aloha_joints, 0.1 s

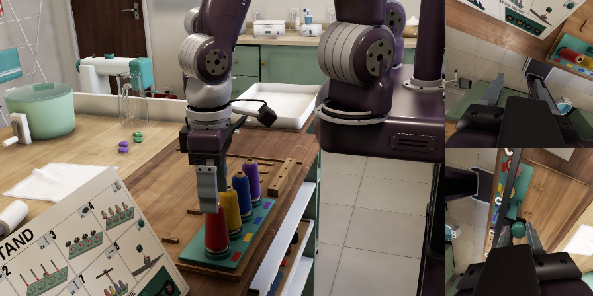R joints -41 35 13 91 0 41 -78, 392 95 281, 0 0 -100, 88 48 0, 31. L joints 50 2 39 112 1 27 -40, 246 411 281, 0 -1 -100, 18 -98 1, 62. Torso joints 911. Base. Camera -40 1059 650, 35 -86 -38, -93 -36 -4
[0.876, 0.027, 0.686, 1.953, 0.009, 0.479, -0.704, 0.66, -0.708, 0.605, 0.224, 1.597, -0.008, 0.715, -1.360, 0.33, 0.911, 0.000, 0.000, 0.000]

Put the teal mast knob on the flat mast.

[0.876, 0.027, 0.686, 1.953, 0.009, 0.479, -0.703, 0.66, -0.708, 0.607, 0.230, 1.590, -0.007, 0.721, -0.894, 0.27, 0.910, 0.000, 0.000, 0.000]
